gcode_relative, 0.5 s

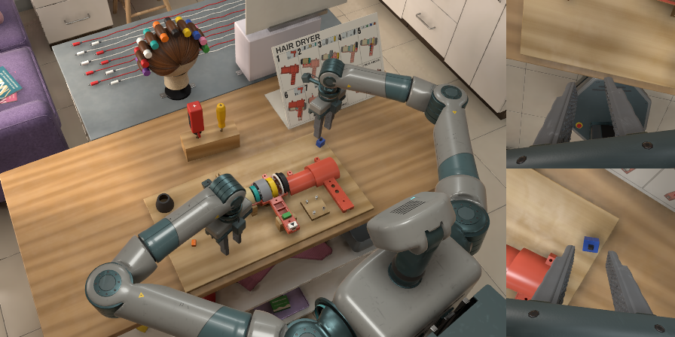R 665 -369 92, 0 1 -100, 16 -99 -1, 44. L 468 149 158, 0 -1 -100, 19 -98 1, 38. Base. Camera -149 546 1502, 47 -36 -80, -61 -80 0

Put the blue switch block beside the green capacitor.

T1 G91 G1 X-0.2 Y0.7 Z0.4
T2 G91 G1 X-5.8 Y67.4 Z15.8 A-0.3 B-0.1 C6.4 S38.0
